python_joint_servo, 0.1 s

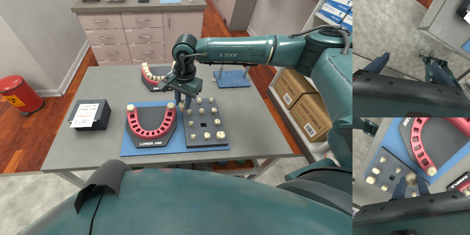R joints 82 42 -92 99 -97 83 -70, 468 -183 982, 0 0 -100, 80 60 0, 28. L joints -3 109 7 107 110 -88 19, 366 443 1153, 0 0 -100, 0 -100 0, 110. Torso joints 488. Base. Head -20 52. Camera 100 -25 1409, 58 -21 -79, -34 -94 0
right.servo_j([1.429, 0.736, -1.611, 1.721, -1.690, 1.454, -1.220])
right.gripper.move(0.028)
left.servo_j([-0.049, 1.910, 0.116, 1.874, 1.912, -1.528, 0.326])
left.gripper.move(0.110)
torso.move(0.488)
base.move(0.000, 0.000, 0.000)
head.move(-0.344, 0.903)

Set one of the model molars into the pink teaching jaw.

right.servo_j([1.432, 0.670, -1.612, 1.656, -1.686, 1.455, -1.377])
right.gripper.move(0.001)
